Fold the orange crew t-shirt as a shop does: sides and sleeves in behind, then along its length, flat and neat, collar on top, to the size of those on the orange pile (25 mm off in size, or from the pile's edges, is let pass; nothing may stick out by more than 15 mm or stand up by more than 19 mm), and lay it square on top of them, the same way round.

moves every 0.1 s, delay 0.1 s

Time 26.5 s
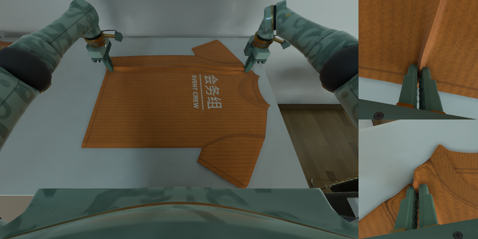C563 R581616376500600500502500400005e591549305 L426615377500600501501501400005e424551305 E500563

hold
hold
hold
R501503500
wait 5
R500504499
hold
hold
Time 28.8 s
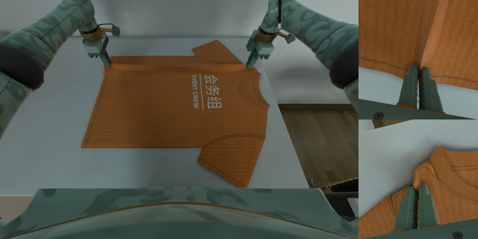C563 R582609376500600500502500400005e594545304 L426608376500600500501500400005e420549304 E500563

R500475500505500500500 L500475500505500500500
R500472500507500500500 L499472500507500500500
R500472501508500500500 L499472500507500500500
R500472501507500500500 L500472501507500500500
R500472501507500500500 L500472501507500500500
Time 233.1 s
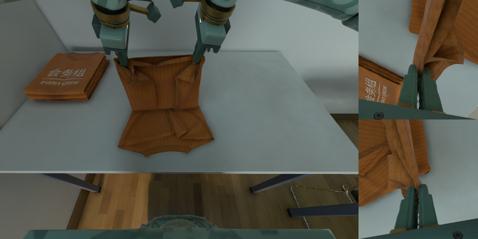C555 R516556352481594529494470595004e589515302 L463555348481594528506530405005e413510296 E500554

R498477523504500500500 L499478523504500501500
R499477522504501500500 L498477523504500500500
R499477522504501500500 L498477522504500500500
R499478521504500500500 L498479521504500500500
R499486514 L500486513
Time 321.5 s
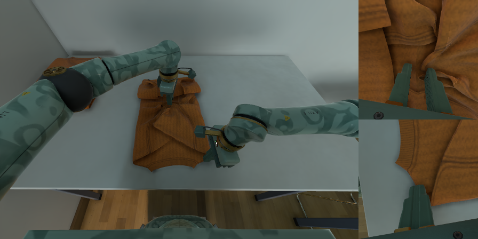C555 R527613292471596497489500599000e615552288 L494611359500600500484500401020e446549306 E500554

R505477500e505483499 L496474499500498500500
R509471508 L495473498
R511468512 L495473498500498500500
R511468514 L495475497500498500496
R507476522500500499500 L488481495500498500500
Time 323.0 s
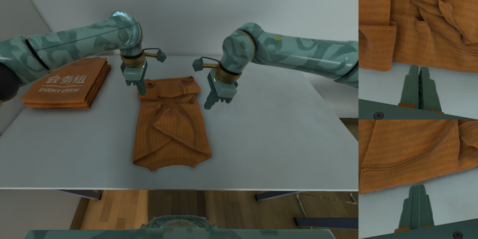C555 R528592336477597497491501600000e602535299 L467592349500600501498501400000e413538300 E500554

R496496539501501498500 L475496491500497500500
R497497526501501498500 L482497493
R499499511 L492498497499499500500
L499499499
hold
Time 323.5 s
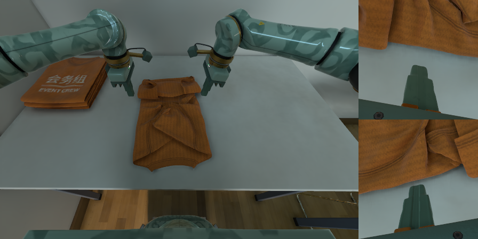C555 R527591347479598498492501600000e595534303 L460591347500600500501500400000e407537297 E500554

hold
hold
hold
B502500500
B505500500
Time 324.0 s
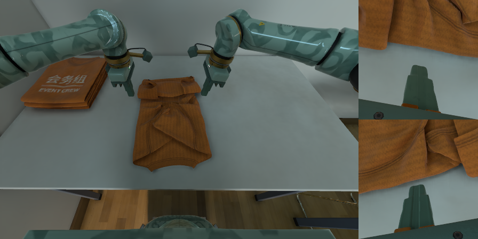C555 R527591347480598498492500600000e595534303 L460591347500600500501500400000e407537297 E500554

B508500500
B511500500
B514500500
B516500500
B518500500
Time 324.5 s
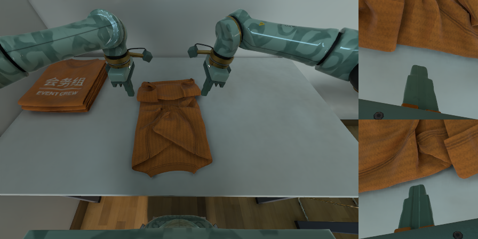C555 R527591347480598498492500600000e595534303 L460591347500600500501500400000e407537297 E500554

B520500500
B521500500
B521500500
B520500500
B520500500
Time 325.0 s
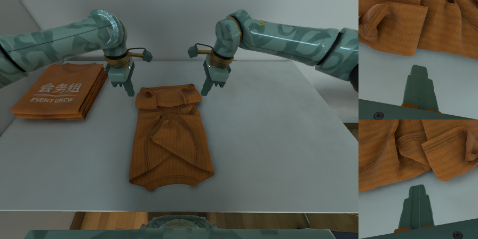C555 R527591347480598498492500600000e595534302 L460591347500600500501500400000e407537297 E500554

B519500500
B517500500
B515500500
B513500500
B510500500
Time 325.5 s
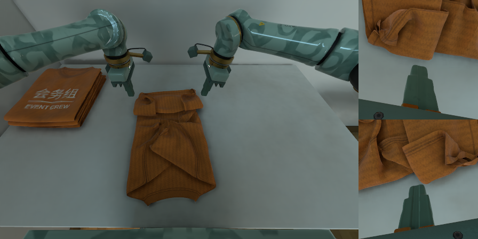C555 R527591347480598498492500600000e595534303 L460591347500600500501500400000e407537297 E500554

B507500500
hold
hold
hold
R494504506500500500511 L504505506500500500511
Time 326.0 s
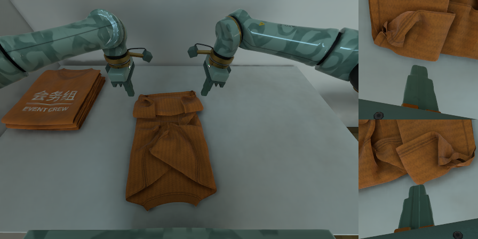C555 R527591347480598498492500600000e595534303 L460591347500600500501500400000e407537297 E500554

R487509514500500500523 L507511513500500500521
R484511517 L509514517
R484510517501500500511 L509513517500500500511
R484510517 L510512516
R485510516 L510513515
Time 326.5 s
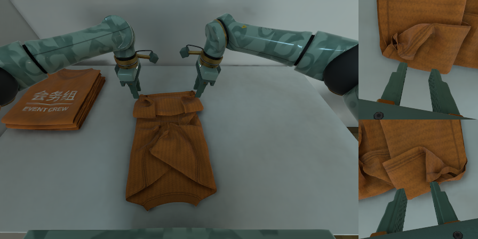C555 R520597355480598498492500600034e583537306 L464597355499600499501499400032e416541301 E500554

R491513510 L506515509
R497515503 L502516503
R500517499 L500517500
R500517499 L500517500
R500517500 L500517499
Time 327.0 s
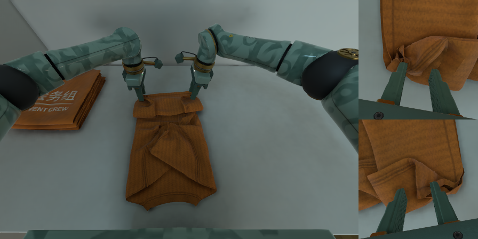C555 R517605358480598498492500600034e579542307 L465606357500600499501499400032e419547302 E500554

R500515500 L500515499
R500510499 L501510499
hold
hold
R500499499500500500490 L499499499501500500490
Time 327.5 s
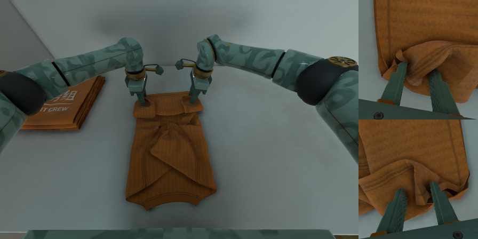C555 R517609358479598499492500600034e578544307 L466611357500600500501500400032e420549302 E500554

hold
R500499499500500500497 L500499500500500500497
hold
hold
hold
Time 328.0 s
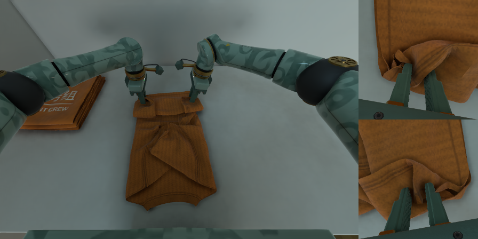C555 R517609358480598499492500600021e578544307 L465611357500600500501500400019e420549301 E500554

R500499500500499500490 L500500499500500500491
hold
R500500500500500500500
hold
R500499499500500500494 L500499499500500500495
R500499499500500500494 L500499499500500500495
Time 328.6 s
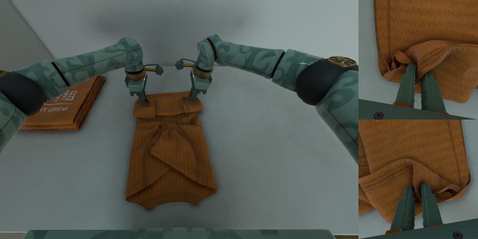C555 R517609358480598498492500600003e578544307 L465611357500600500501500400003e420549301 E500554

hold
hold
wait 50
R496492504501500502500 L504491503502500497500
R492485508503500503500 L508484507503500495500
R490482510504500504500 L510480508504501494500
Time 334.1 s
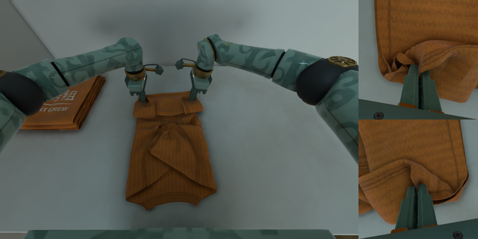C555 R516607359478597499492499600003e577543307 L466608358502600502501502400003e419548301 E500554

R491484510504500504500 L510482508504501494500
R491493510504500504500 L510491508504500494500
R491502510504500504500 L509501509504500494500
R491508510504500503500 L509508509504501495500
R491508510504500503500 L509508509505501495500
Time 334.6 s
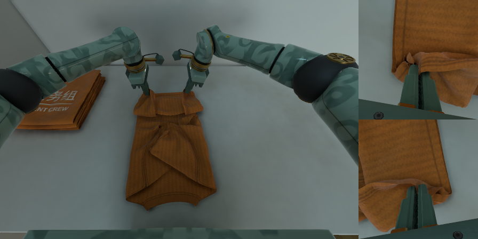C555 R511604365471596506492492599003e574544307 L471604363512599508501508400003e420549302 E500554

R490509509504500504500 L510508508505500495500
R491509509505500504500 L509508508505500495500
R491508510505499503500 L509508509505500495500
R492507509504499503500 L508507508504500495500
R494504506 L505504505
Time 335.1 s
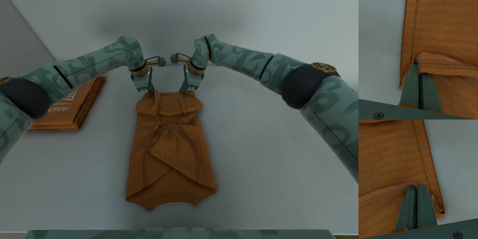C555 R506609370466593512492484598003e570549307 L476609368521596516501516401003e421554301 E500554

hold
L501499499501500500500
L500499499
hold
hold
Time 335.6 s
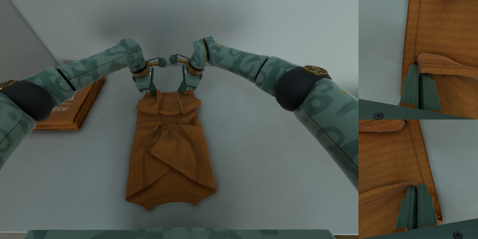C555 R505610371464593513492483598003e569549307 L477610369522596518501518402003e421554301 E500554

hold
R500499499501500500510 L500499499500501500510
R500499499501500500523 L500499499500501500523
hold
R501499499500500500504 L500499499499500500504
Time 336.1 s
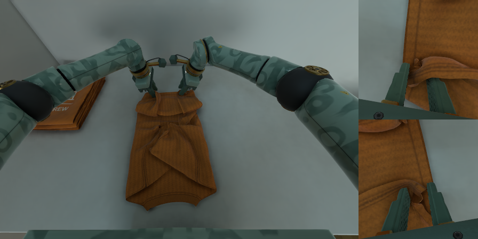C555 R506610371465592514492482598026e570549307 L477610369522596517500518402026e421554301 E500554

R502492499500501499500 L499493499499500501500
R503485499500501498503 L497485500500499502503
R506479499500500497500 L492479499500499504500
R509476498499500496503 L488476498498499506503
R511475497498501495500 L487475498497499507500
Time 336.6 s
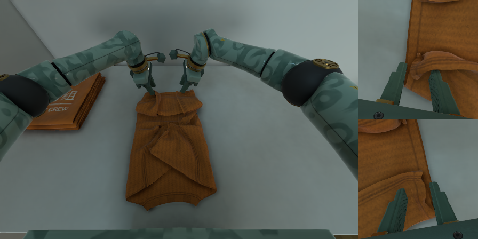C555 R508602370468594514492483598036e572544307 L474602368517597516501516401036e421549302 E500554

R510477497498501495500 L488477499498499507500
R506485498 L492485499499499505500
R502494499499500499500 L497494499
hold
hold
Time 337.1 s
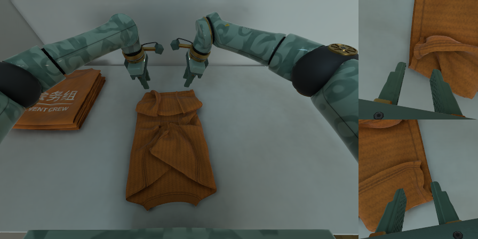C555 R511596370473595512492486599036e573539308 L471596368510598514501514401036e421545303 E500554

B500501500
B501508500
B503519501
B503525501
B502519501
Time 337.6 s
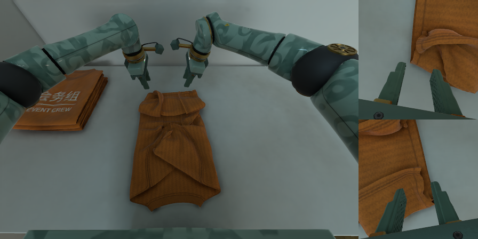C555 R511596370473596512492486599036e573539308 L471596368510598514501514401036e421545302 E500554

hold
hold
hold
hold
hold
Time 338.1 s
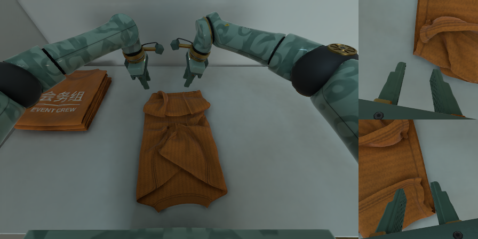C555 R511596370473596512492486599036e573539308 L471596368510598514501514401036e421545303 E500554

hold
hold
R506500499499500501500 L502505499499499499488
R511501499498500502500 L504511498497499499476
R515502500498500502500 L506513497497499499500
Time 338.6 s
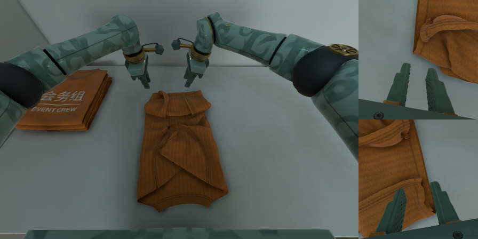C555 R513596370472595511492487599036e575540308 L472598368511599512502512401012e422546303 E500554

R516502500498500502503 L506512497497499499488
R515502499498500502500 L505513497497498498500
R515502499498500502500 L505513498497498498500
R515502500498499502500 L505514499
R515501500497500502500 L504515499
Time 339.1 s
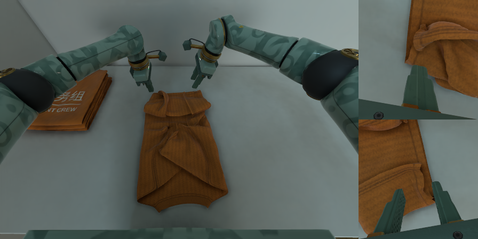C555 R521598370468594507492490599039e580541307 L474605367513599507504507400000e426550303 E500554

R515501499497500502500 L503516499
R514502499498500502500 L504515499
R509501500 L510509500
R503500500 L517503500
L520499501
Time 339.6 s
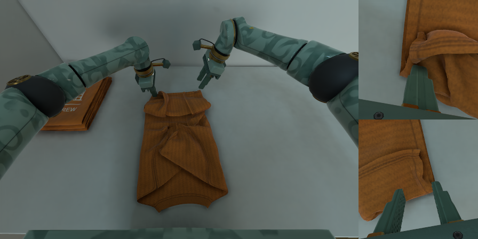C555 R526598370466594504493493599039e583542306 L479612367513599507504507400000e430553303 E500554

L522499500
L522500500
L521500500
R500499499 L520501500
L521501501
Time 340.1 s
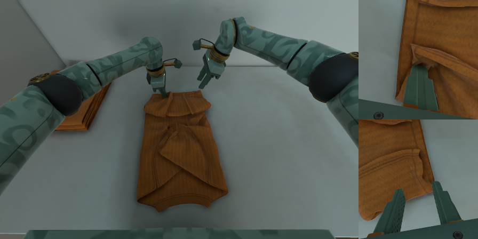C555 R526598370466594504493493599039e583542306 L490612367513599507504507400000e440553305 E500554

L521502500
L519501500
L512494501500500499500
L505486502499499499500
L501482502499499499500
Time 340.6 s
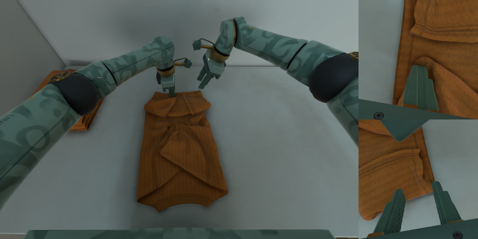C555 R526598370466594504493493599039e583542306 L497610368514599507505506400000e448551305 E500554

R499500500 L499483501499499499512
R496502501499500500500 L492486502499499499500
R492504503497500499500 L484491503498499499512
R490505504497500498500 L480493504498499499500
R489505505497500498500 L480494504498499499512
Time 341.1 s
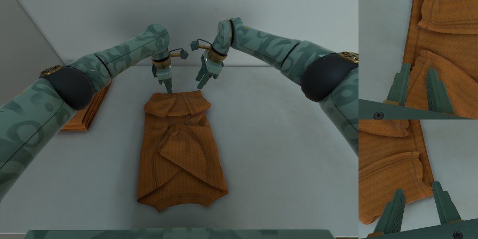C555 R524600371467594501492496600039e577542307 L492604370516599504507503400023e445549306 E500554

R490506505497500498500 L480493503497499499500
R491505504497500498500 L481494503
R494502502 L488495502499500499500
hold
hold
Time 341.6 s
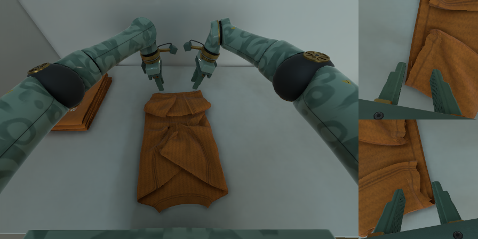C555 R520602373469595497492500600039e565543308 L485602371518598502508500400035e442548306 E500554

hold
R499508500501500499503 L500509500
R497517500501500499504 L500517500
R497522500500500499500 L501522500499500500500
R498520500500500498500 L500520500
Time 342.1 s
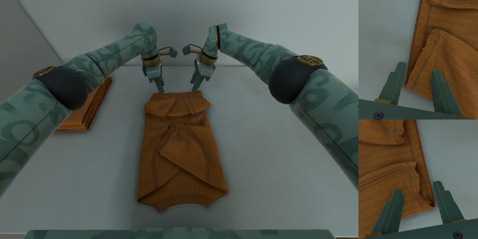C555 R519608373470595498492500600043e562546307 L485608371517598501508500400035e444550305 E500554

R498516500 L501516499
R499512499 L500511499
R500511499 L500510499
R500509500 L500509500
R500506500 L500505500
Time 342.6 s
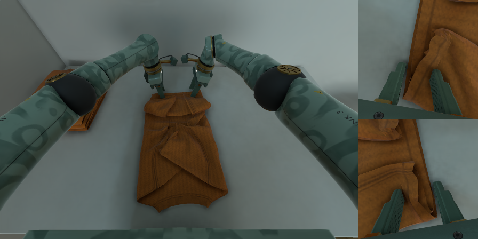C555 R519615373471596498492500600043e555549306 L485615371517598501508499400035e447553305 E500554

L500501499
hold
hold
hold
R500500499 L500501500
R500501499
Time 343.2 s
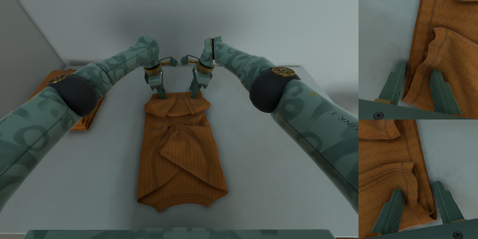C555 R519616373471596498492500600043e555550306 L485615371517598501508499400035e447554305 E500554

R500503500 L500502499
R499503500 L500503499
hold
R500502500
R500503500
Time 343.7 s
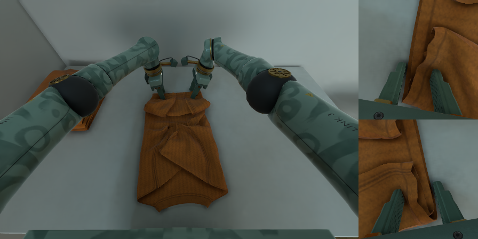C555 R519616373471596498492500600043e553550306 L485616372517598501508499400035e447554305 E500554

hold
R500502500
hold
hold
R500502500501500500489 L500502500500500500493
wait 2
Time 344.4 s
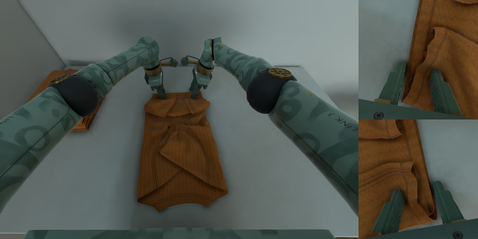C555 R519616373471596498492500600032e556550306 L485616372517598500507499400028e448554305 E500554

R500502501500500500500
L500503500
hold
hold
R500503501 L500502500
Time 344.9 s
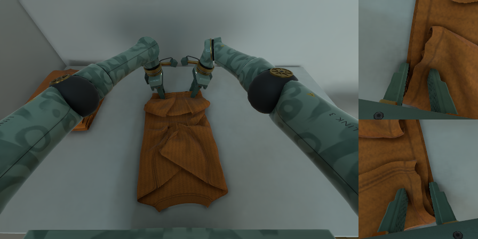C555 R519616373471596498492500600032e554550306 L485616372517598500507499400028e448554305 E500554

hold
L500503500
hold
R500502500
hold
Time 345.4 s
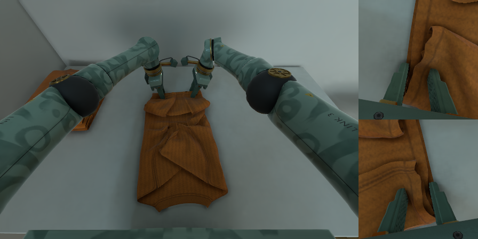C555 R519616373471596498492500600032e554550306 L485616372517598500507499400028e448554305 E500554

R500503501
hold
hold
R500502501
hold
hold
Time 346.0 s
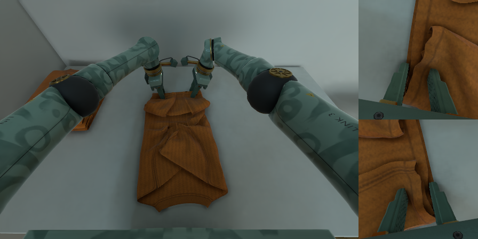C555 R519616373471596498492500600032e553550306 L485616372517598500507499400028e448554305 E500554

R500503500 L500502500
hold
hold
R500502501 L500503500
hold
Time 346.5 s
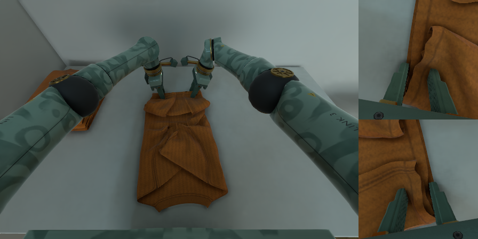C555 R519616373471596498492500600032e554550306 L485616371517598500507499400028e447554305 E500554

R500503501
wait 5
R500502501
hold
hold
R500503500
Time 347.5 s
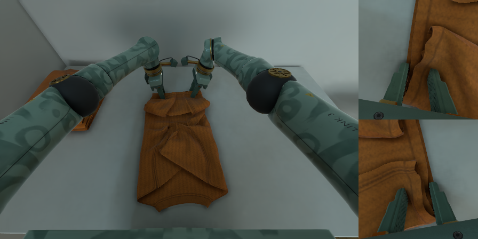C555 R519616373471596498492500600032e553550306 L485616371517598500507499400028e448554305 E500554

hold
hold
R500502501
hold
hold
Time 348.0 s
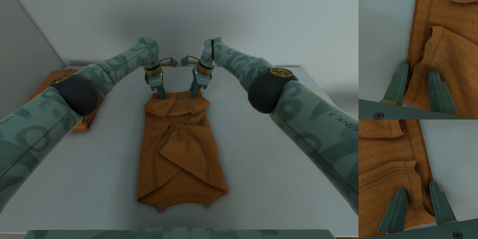C555 R519616373471596498492500600032e554550306 L485616371517598500507499400028e448554305 E500554

R500503501
hold
hold
hold
R500502500
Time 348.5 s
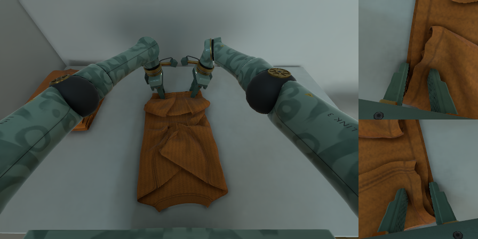C555 R519616373471596498492500600032e553550306 L485616372517598500507499400028e448554305 E500554

hold
R500503501
hold
hold
hold
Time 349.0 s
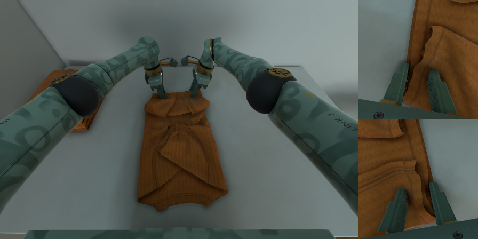C555 R519616373471596498492500600032e553550306 L485616372517598500507499400028e448554305 E500554

hold
R500502500500500500490 L500502500500499500490
L500503500
hold
R500503501501500500497 L500503500501500500497
hold
